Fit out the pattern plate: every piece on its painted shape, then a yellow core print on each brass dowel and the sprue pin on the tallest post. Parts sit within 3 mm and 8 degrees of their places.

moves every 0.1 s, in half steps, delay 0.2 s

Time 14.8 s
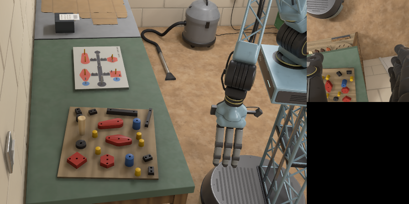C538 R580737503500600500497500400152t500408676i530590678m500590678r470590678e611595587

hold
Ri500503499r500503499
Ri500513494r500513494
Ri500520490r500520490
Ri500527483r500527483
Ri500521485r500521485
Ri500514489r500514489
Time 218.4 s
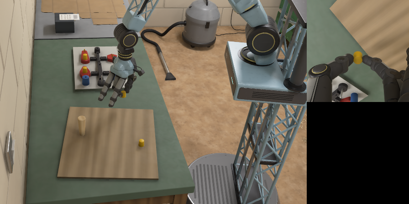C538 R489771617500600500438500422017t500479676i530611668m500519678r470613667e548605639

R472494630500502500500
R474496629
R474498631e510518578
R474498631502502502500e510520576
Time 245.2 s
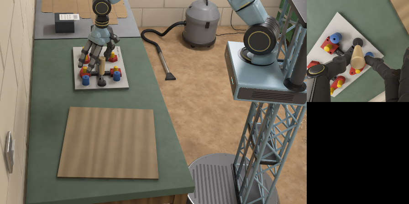C538 R461757655501600500436501423026t500474676i530610669m500523678r470605671e547611662

Rt500506498i500504497m500491497r500502500
R500506500500500502500t500512496m500482494
R500514500t500519493i500502498m500473488r500498501
R502514500t500519493i500499500m500471488r500496502
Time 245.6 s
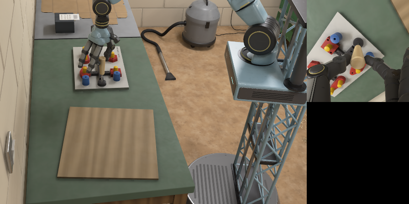C538 R461757655501600501436501423026t500474676i530611668m500523678r470607670e546611661

R500510500t500519493i500499501r500495502
R500508500i500501499r500493503
R500510500r500493503
R500512500i500502499m500471487r500494503
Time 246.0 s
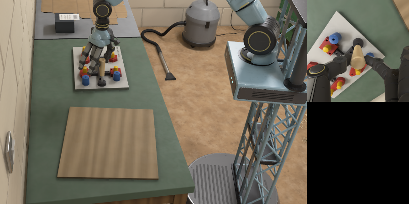C538 R461760655500600501436500423024t500475675i530606672m500522678r470602673e546612661

R500516500
R502522500
R502526500
R502528500
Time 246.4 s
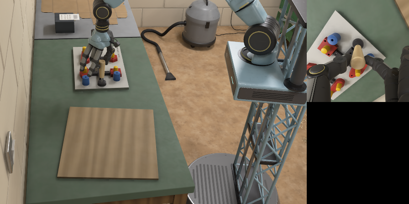C538 R461763655500600500436500423023t500475675i530606672m500522678r470595676e544613662

R500526500
R500522500
R500518500
R502516498
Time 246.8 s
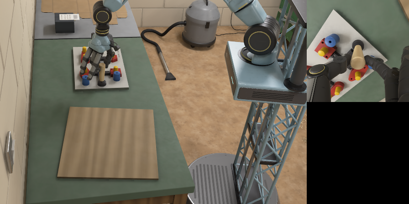C538 R461768655500600500436500423023t500475675i530606671m500522678r470595676e542616662

R502516500
R500516500
R500514500
hold
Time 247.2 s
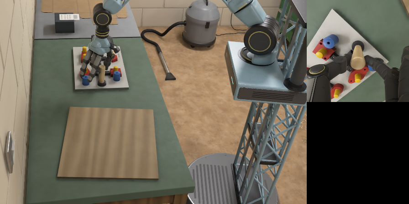C538 R461770655500600500436500423023t500476675i530606671m500522677r470595676e541617662

hold
R502512500
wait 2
R502506500
R502502500
R502500500
hold
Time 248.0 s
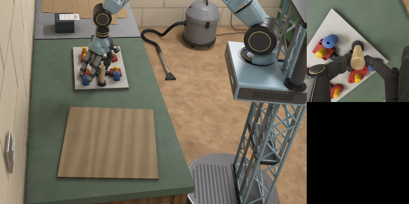C538 R461770655500600500436500423023t500475675i530606671m500522677r470595676e541617662

R502498500m500472489
hold
hold
R500500500t500514495i500501499m500479492
Rt500505499m500492498
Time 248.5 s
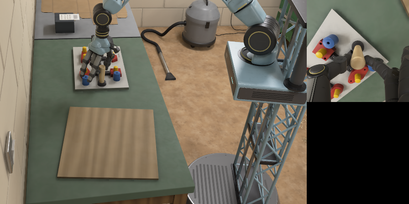C538 R461770655500600500436500423023t500475675i530606671m500522677r470595676e541617662

Rt500499500i500501500m500500501
Rm500501500
R502502500t500499500
Rm500500499
Rt500497499i500499501m500502499
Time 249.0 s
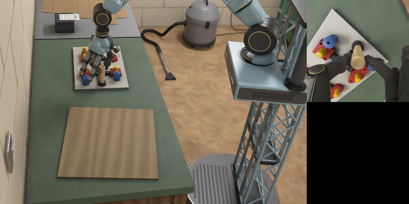C538 R461770655500600500436500423027t500474676i530605672m500524678r470595676e541617662

R500500500t500493500i500506496m500507500r500510495
Rt500492500i500512491m500508500r500519489
Rt500495500i500508494m500505500r500520488
Rt500498500i500513489m500502500r500518488
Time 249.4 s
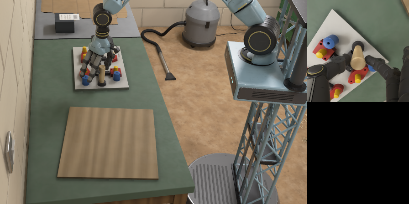C538 R461770655500600500436500423033t500471675i530608670m500527677r470597675e541617662

Rr500511492
R500498500i500510491r500507494
R500490500r500504496
R500478500t500497500i500507494m500502500
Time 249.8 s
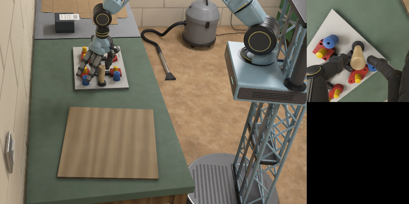C538 R461770655500600501436500423042t500466676i530616665m500532678r470620661e541617662

R500462500i500507494m500503500
R502448500t500498500m500502500r500501499
R506436498t500496500m500504500
R514428497t500498500i500504496m500502500
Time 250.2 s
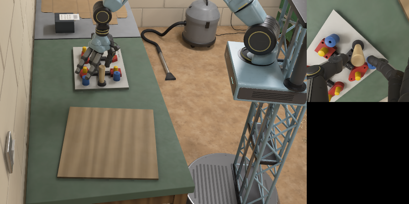C538 R461766655500600501436500423045t500465676i530620661m500533678r470624657e543615662

R528424497t500495500m500505500
R542424496t500498500m500502500
R554434491t500495500i500504496m500504500
R560448489t500493500i500503497m500507500
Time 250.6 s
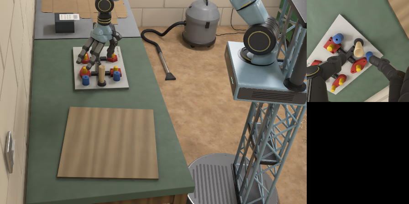C538 R464751655500600501436500423052t500462676i530622660m500537678r470624657e551606660

R558464491t500491500m500508500
R550476494e542472500
R534486494t500496500e528484503
R520494497i500503497e514492499
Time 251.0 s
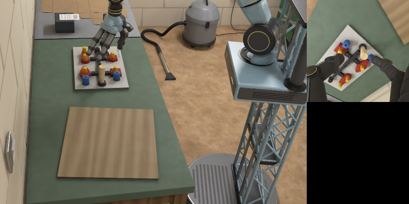C538 R476740653499600501436500423065t500455676i530621660m500543678r470624657e564595657

R508498500
hold
Ri500503497
hold
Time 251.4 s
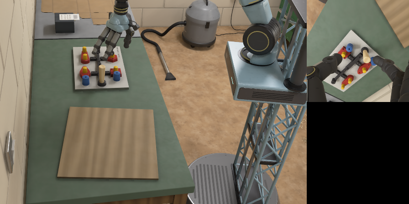C538 R481738652500600501436500423071t500452676i530620661m500546678r470624657e568593657

Ri500503497
Ri500503497
R500500498i500503497
Ri500503497
Ri500505496
hold
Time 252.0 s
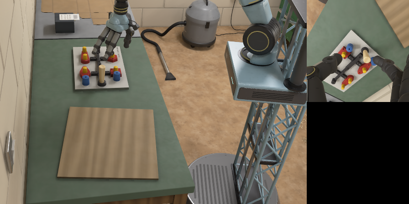C538 R481738652500600501436500423071t500452676i530617664m500546678r470624657e568593657

Ri500506495
Ri500505496
Ri500504496
hold
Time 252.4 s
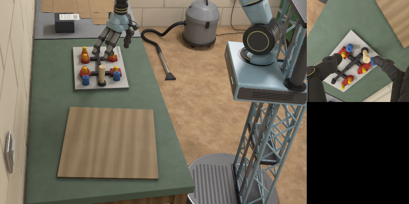C538 R481738652500600501436500423071t500452676i530621661m500546678r470624657e568593657

hold
hold
hold
hold
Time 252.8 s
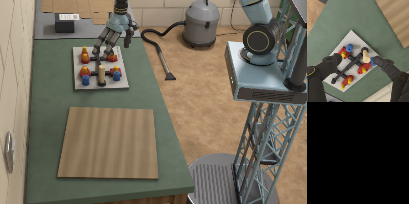C538 R481738652500600501436500423071t500452676i530624657m500546678r470624657e568593657

hold
hold
hold
hold
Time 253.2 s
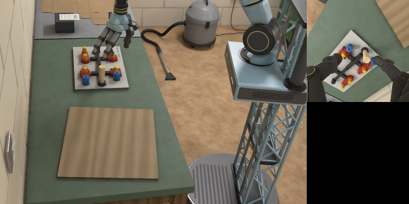C538 R481738652500600501436500423071t500452676i530624657m500546678r470624657e568593657

hold
hold
hold
hold
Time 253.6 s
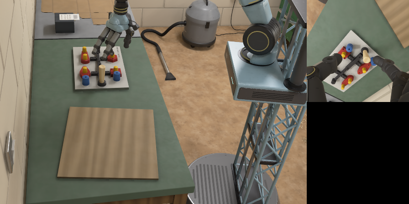C538 R481738652500600501436500423071t500452676i530624657m500546678r470624657e568593657

done
